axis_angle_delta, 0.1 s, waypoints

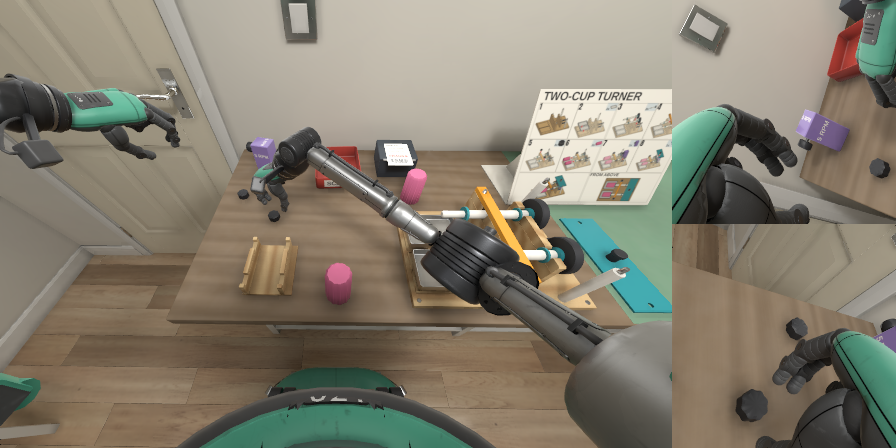R 533 162 66, 1 0 -100, 53 85 0, 45, tips 15 17 124, 24 77 125, 6 77 125, -10 41 66, -21 39 60. L 520 350 241, 41 7 -91, -68 69 -25, 32, tips 15 -23 124, 23 -70 125, 6 -70 125, -10 -40 66, -22 -39 59. Base. Head 0 46. Camera 123 1 494, 62 0 -78, 0 -100 0

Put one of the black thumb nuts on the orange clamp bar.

right position: 0.4 1.3 -0.9; rotation: 0.42 -0.01 -0.91 1.1; gripper: 4.5; thumb: 0.0 0.0 0.0; middle: 0.0 -0.1 0.0; ring: 0.0 0.0 -0.1; little: 0.0 -0.1 -0.1
left position: 0.0 -0.1 0.1; gripper: 3.2; thumb: 0.0 0.0 0.0; index: 0.0 0.0 0.0; middle: 0.0 0.1 0.0; ring: 0.0 0.0 -0.1; little: 0.0 0.0 -0.1
base: 0.0 0.1 0.0
head: 0.5 -0.5
